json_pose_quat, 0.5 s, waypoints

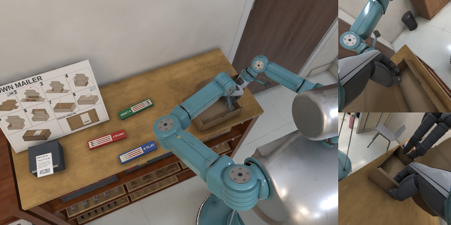R 494 -85 836, 1 1 -100, -6 100 1, 3, tips 16 34 123, 21 51 125, 4 52 125. L 447 -21 923, 12 11 -99, -13 99 10, 13, tips 15 -33 124, 21 -61 125, 4 -61 125. Base. Camera -40 516 1964, 45 -23 -87, -40 -91 3
{"right": {"position": [0.494, -0.085, 0.836], "rotation": [0.003, -0.030, 1.000, 0.003], "gripper": 0.003, "thumb": [0.016, 0.034, 0.123], "index": [0.021, 0.051, 0.125], "middle": [0.004, 0.052, 0.125]}, "left": {"position": [0.447, -0.021, 0.923], "rotation": [0.063, -0.063, 0.995, 0.052], "gripper": 0.013, "thumb": [0.015, -0.033, 0.124], "index": [0.021, -0.061, 0.125], "middle": [0.004, -0.061, 0.125]}, "base": [0.000, 0.000, 0.000]}

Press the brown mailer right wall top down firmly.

{"right": {"position": [0.493, -0.087, 0.831], "rotation": [0.000, -0.029, 1.000, 0.001], "gripper": 0.000, "thumb": [0.019, 0.067, 0.106], "index": [0.019, 0.027, 0.110], "middle": [0.005, 0.037, 0.117]}, "left": {"position": [0.443, -0.073, 0.902], "rotation": [0.098, -0.067, 0.990, 0.078], "thumb": [0.015, -0.032, 0.124]}, "base": [0.000, 0.001, 0.001]}
